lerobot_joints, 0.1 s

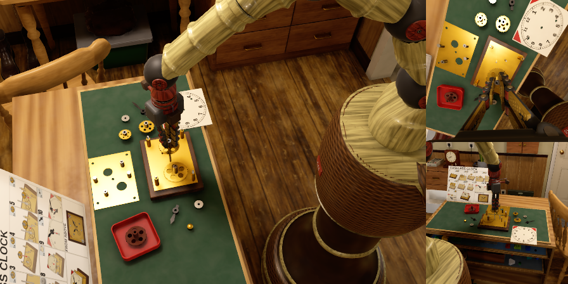R joints 2 28 29 82 0 41 -133, 651 -21 155, 0 0 -100, -76 -65 0, 10. Torso joints 385. Base. Camera 556 718 1220, -3 -57 -82, -100 1 3
{"j1.pos": 2.1, "j2.pos": 27.7, "j3.pos": 29.3, "j4.pos": 82.2, "j5.pos": 0.3, "j6.pos": 40.8, "j7.pos": -132.8, "grip.pos": 8, "t1.pos": 385.4, "forward.pos": 0.0, "left.pos": 0.0, "turn_left.pos": 0.0}

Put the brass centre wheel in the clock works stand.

{"j1.pos": 2.2, "j2.pos": 29.7, "j3.pos": 30.3, "j4.pos": 81.4, "j5.pos": 0.3, "j6.pos": 38.4, "j7.pos": -132.9, "grip.pos": 0, "t1.pos": 385.4, "forward.pos": 0.0, "left.pos": -0.1, "turn_left.pos": 0.0}
